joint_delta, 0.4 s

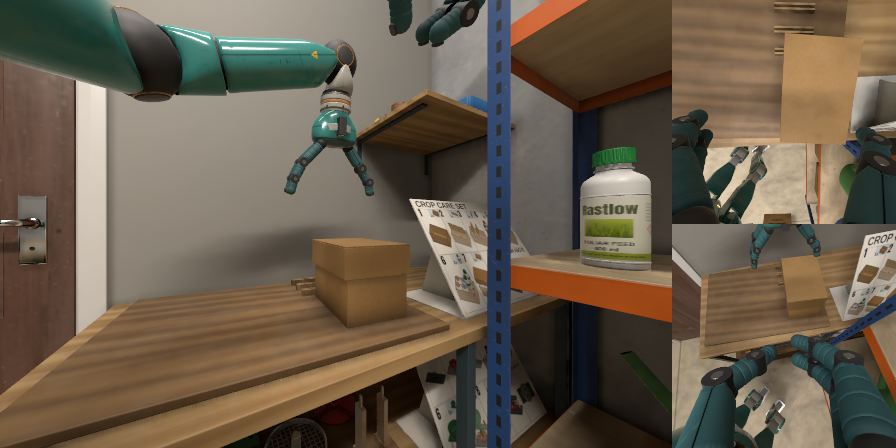R joints 124 44 -39 120 90 -100 154, 384 42 373, 47 42 -78, 66 -75 0, 15, tips 0 -16 145, 12 16 147, -12 16 147. L joints 122 59 -72 74 -86 104 -2, 601 218 265, 13 10 -99, 71 -71 2, 126, tips 0 87 138, 12 -86 139, -12 -86 140. Torso joints 416. Base. Head 23 0. Camera 183 35 199, 92 39 0, 39 -92 0

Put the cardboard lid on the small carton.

done
